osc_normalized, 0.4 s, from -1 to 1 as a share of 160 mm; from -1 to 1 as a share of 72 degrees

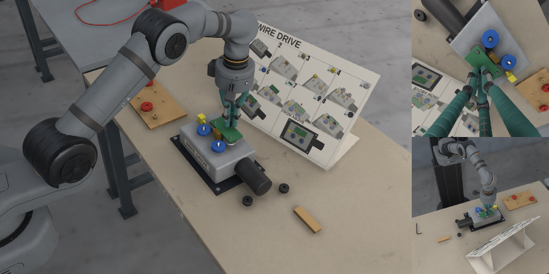R 686 82 113, 0 0 -100, -100 0 0, 9. Base. Camera 161 -584 877, 39 60 -70, 84 -54 2

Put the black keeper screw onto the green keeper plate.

[0.002, -0.001, -0.029, 0.000, 0.000, 0.000, 1.00, 0.000, 0.000, 0.000]
